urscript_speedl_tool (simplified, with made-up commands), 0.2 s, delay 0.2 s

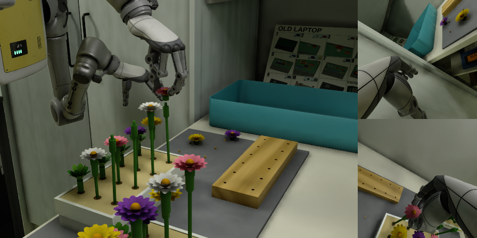R -28 218 810, 0 100 0, 75 0 -66, 30, tips 14 25 135, 26 70 136, 7 72 135, -11 46 62. L -123 388 1269, 18 92 34, -98 21 -4, 104, tips 9 10 133, 25 -112 135, 6 -113 135, -11 -113 131. Base. Camera 459, 0 34 94, 100 1 0

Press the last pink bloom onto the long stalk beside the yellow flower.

right: speedl(in_tool([0.000, 0.000, 0.014, 0.00, 0.00, 0.00]), a=5)
right: rq_move(213)
right: set_thumb([0.000, 0.000, 0.000])
right: set_index([0.000, 0.000, 0.000])
right: set_middle([0.000, 0.000, 0.000])
right: set_ring([0.000, 0.000, 0.000])
left: speedl(in_tool([0.000, 0.000, 0.000, 0.00, 0.00, 0.00]), a=5)
left: rq_move(0)
left: set_thumb([0.000, 0.000, 0.000])
left: set_index([0.000, 0.000, 0.000])
left: set_middle([0.000, 0.000, 0.000])
left: set_ring([0.000, 0.000, 0.000])
set_base([0.000, 0.000, 0.00])
